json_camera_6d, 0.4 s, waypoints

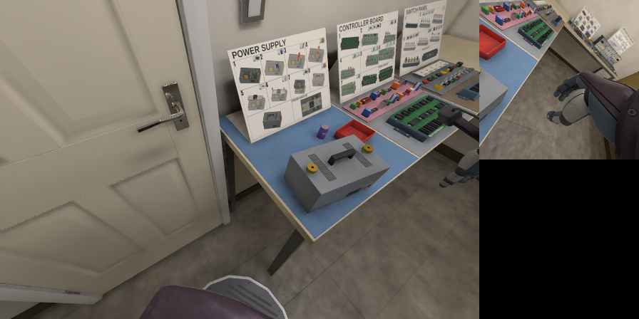R 413 37 352, 0 63 77, 92 -30 25, 29, tips 13 18 105, 20 61 106, 5 60 105, -8 34 56, -18 33 50. Base. Head 27 50. Camera 477, 0 -64 -77
{"arm": {"position": [0.413, 0.037, 0.352], "rotation": [-0.384, -0.714, 0.585, 0.923, -0.295, 0.246], "gripper": 0.029, "thumb": [0.013, 0.018, 0.105], "index": [0.020, 0.061, 0.106], "middle": [0.005, 0.060, 0.105], "ring": [-0.008, 0.034, 0.056], "little": [-0.018, 0.033, 0.050]}, "base": [0.000, 0.000, 0.000], "head": [0.472, 0.880]}

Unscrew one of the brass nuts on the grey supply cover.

{"arm": {"position": [0.413, 0.037, 0.352], "rotation": [-0.384, -0.714, 0.585, 0.923, -0.295, 0.245], "gripper": 0.030, "thumb": [0.013, 0.018, 0.105], "index": [0.020, 0.061, 0.106], "middle": [0.005, 0.060, 0.105], "ring": [-0.008, 0.034, 0.055], "little": [-0.018, 0.033, 0.050]}, "base": [0.010, -0.050, 0.216], "head": [0.472, 0.880]}
